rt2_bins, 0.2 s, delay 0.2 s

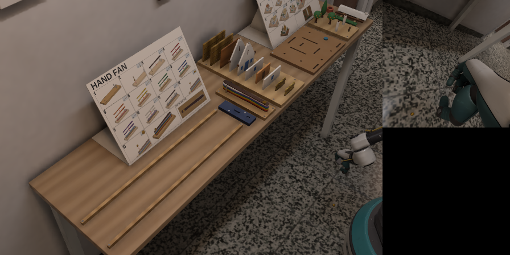R 273 -361 294, -1 0 -100, 19 -98 0, 11, tips 17 28 107, 17 66 108, 7 43 74, -10 41 66, -21 39 59. Base. Camera 993 899 1866, -1 -70 -72, -100 2 0

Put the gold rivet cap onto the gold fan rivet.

0 128 128 113 128 128 128 224 128 128 128 128 128 128 128 128 128 128 128 128 128 128 128 128 128 128
